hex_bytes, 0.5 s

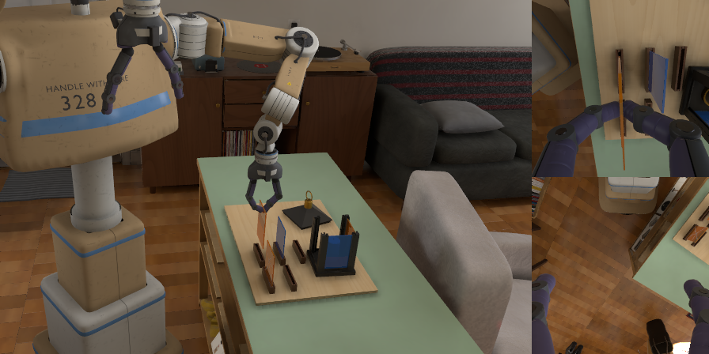R -196 332 927, -1 100 0, 72 0 69, 126, tips 0 -74 146, 0 74 147. L 38 760 1289, 0 100 -1, 97 0 22, 0, tips 0 8 143, 0 -5 143. Base. Camera 939, 3 46 89, 100 -6 0

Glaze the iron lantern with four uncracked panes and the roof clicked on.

800800800800800800000800800800800800800709ACE44782C80A86DFFF800800800800800800800800800
